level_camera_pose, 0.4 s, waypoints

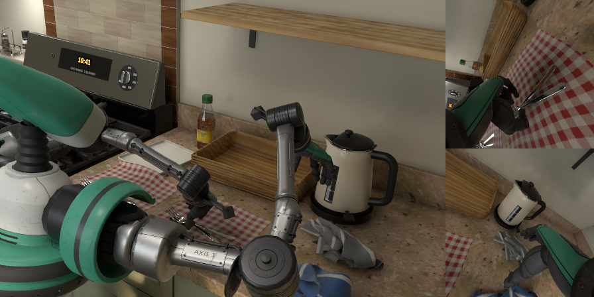R 214 539 985, -1 100 -1, 78 1 62, 96, tips 15 -12 123, 21 106 124, 4 106 125, -13 107 122, -28 104 102. L -44 704 1055, -33 93 18, -49 -1 -87, 16, tips 17 -25 106, 17 -69 108, 6 -44 74, -10 -41 65, -22 -40 59. Base. Camera 1638, 2 42 91, 100 -4 0
R553635496499600499578501562096t500500500i500500500m500500500r500500500l500500500 L489676514467593518451499413016t500500500i500500500m500500500r500500500l500500500 B500500500

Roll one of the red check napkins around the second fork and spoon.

L488665515467593517450499413016t500501500i500500499r500500501l501500501
